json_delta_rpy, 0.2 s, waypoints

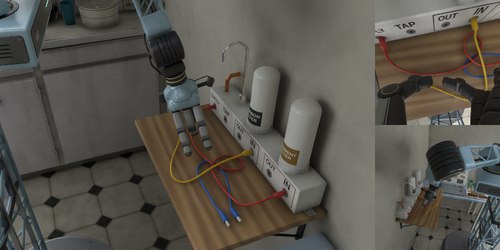R 538 82 951, 27 -2 -96, -8 -100 0, 19, tips 0 -22 158, 30 124 157, 0 20 160, -30 122 159. Camera 329 -821 1649, 16 78 -60, 98 -20 0

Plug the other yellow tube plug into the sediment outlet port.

{"arm": {"position": {"x": -4.6, "y": 8.6, "z": -0.7}, "rotation": {"roll": 0.1, "pitch": -2.3, "yaw": 10.1}, "grip": 0.13, "thumb": {"thumb_x": 0.0, "thumb_y": -0.3, "thumb_z": 0.0}, "index": {"index_x": 0.0, "index_y": -0.6, "index_z": 0.4}, "middle": {"middle_x": 0.0, "middle_y": 0.4, "middle_z": -0.1}, "ring": {"ring_x": 0.0, "ring_y": 3.0, "ring_z": -2.9}}}
